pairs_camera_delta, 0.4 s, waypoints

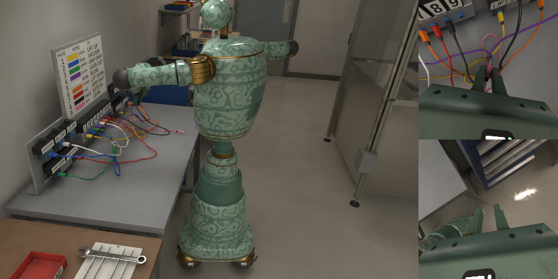R 135 -351 2093, -48 64 61, 46 -41 79, 26. L -399 -200 1730, -30 73 62, 64 -33 70, 16. Base. Camera 827, 5 -88 -47

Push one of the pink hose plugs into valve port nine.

R: position x=+0 y=+0 z=+1 | L: position x=-77 y=+33 z=+18 rotation rx=+5.9 ry=-30.2 rz=-5.8 grip=-16 | base forward=+0 left=+0 turn_left=+0.0
